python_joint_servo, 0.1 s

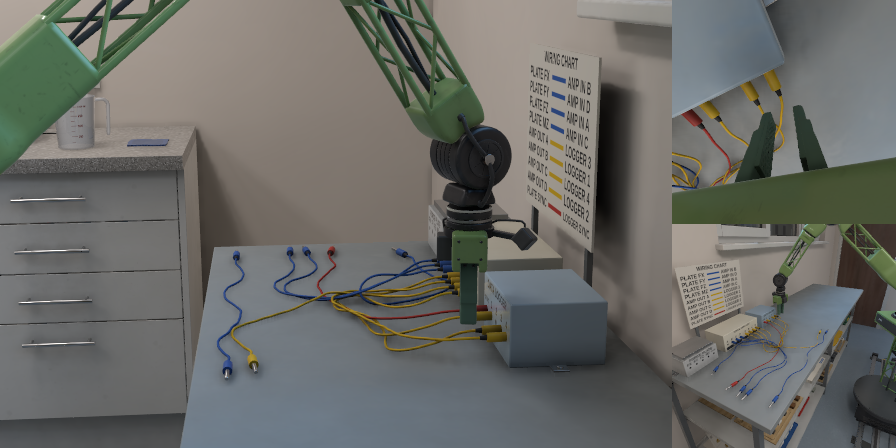R joints 16 45 102 0 32 27, 839 -228 64, 0 0 -100, -68 -73 0, 24. Torso joints 658. Base. Camera -197 -1272 538, 59 77 -22, 79 -61 -1
arm.servo_j([0.285, 0.793, 1.781, -0.003, 0.566, 0.472])
arm.gripper.move(0.024)
torso.move(0.658)
base.move(0.000, 0.000, 0.000)

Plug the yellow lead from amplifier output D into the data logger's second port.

arm.servo_j([0.253, 0.736, 1.917, -0.004, 0.491, 0.763])
